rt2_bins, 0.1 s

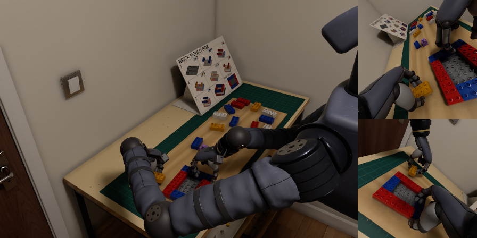R 443 74 59, -1 3 -100, 98 20 0, 48, tips 15 15 124, 23 77 125, 6 78 125, -10 41 61, -22 40 55. L 594 176 50, 0 0 -100, -36 93 0, 29, tips 15 -23 124, 24 -67 125, 6 -67 125, -10 -40 66, -22 -39 59. Camera -77 727 852, 58 -60 -55, -73 -68 -4

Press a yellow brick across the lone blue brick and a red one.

0 132 111 128 128 128 128 126 128 128 128 128 128 128 128 128 128 128 128 129 128 128 128 109 131 132 128 129 119 219 128 120 126 127 132 127 128 129 127 128 128 128 128 128 128
